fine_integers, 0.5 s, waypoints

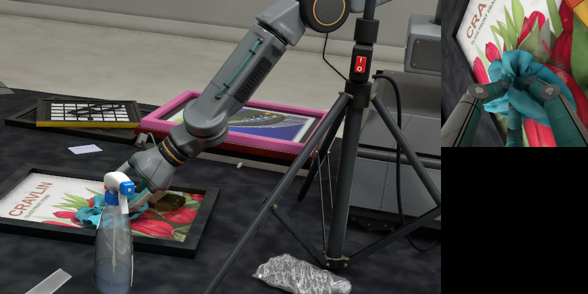R 698 379 34, 65 19 -73, -70 -21 -68, 2, tips 0 -8 148, 8 6 149, -8 5 149. Camera 208 1653 626, 21 -93 -32, -97 -24 8
69843,37928,3447,-19923,14827,-5846,206,0,-760,14777,805,571,14858,-802,532,14856

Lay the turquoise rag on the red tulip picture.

71230,38393,4873,-19899,14840,-5730,9191,0,-5296,14649,4670,2685,14666,-4688,2716,14658
